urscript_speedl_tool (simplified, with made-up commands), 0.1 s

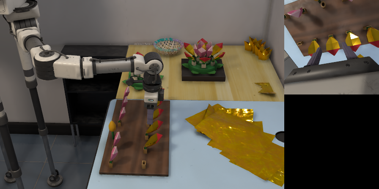R 10 818 1139, -5 100 0, 8 0 100, 66. Base. Camera 942, -1 54 84, 100 3 0

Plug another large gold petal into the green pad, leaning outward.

speedl(in_tool([-0.008, -0.003, 0.093, 0.00, 0.00, 0.00]), a=5)
rq_move(101)
set_base([0.000, 0.000, 0.00])
